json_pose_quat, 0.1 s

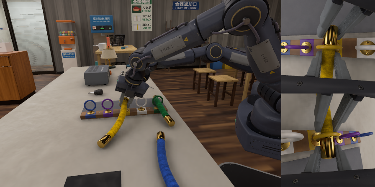R 626 327 57, 20 72 -66, 63 42 65, 27. L 595 370 62, 46 -13 -88, -78 -54 -32, 23. Camera 184 909 341, 49 -80 -33, -86 -52 -2
{"right": {"position": [0.626, 0.327, 0.057], "rotation": [0.051, -0.351, -0.841, -0.409], "gripper": 0.027}, "left": {"position": [0.595, 0.370, 0.062], "rotation": [0.056, -0.843, 0.478, -0.239], "gripper": 0.023}}

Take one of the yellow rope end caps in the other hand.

{"right": {"position": [0.624, 0.327, 0.055], "rotation": [0.052, -0.350, -0.842, -0.407], "gripper": 0.001}, "left": {"position": [0.596, 0.370, 0.064], "rotation": [0.057, -0.844, 0.477, -0.240], "gripper": 0.000}}
